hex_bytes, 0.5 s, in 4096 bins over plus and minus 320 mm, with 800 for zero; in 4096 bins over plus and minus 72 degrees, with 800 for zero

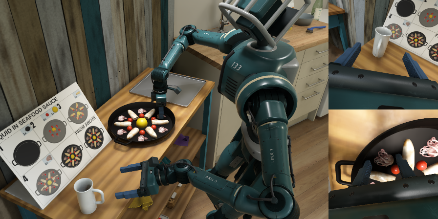R -23 840 1207, 0 100 0, 7 0 -100, 57. L -144 741 668, -97 25 2, 2 -1 100, 98. Base. Camera 871, 0 56 83, 100 1 0

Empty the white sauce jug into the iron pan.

80171258B7FC8029427AA7B17EE8DB800800800129800800800
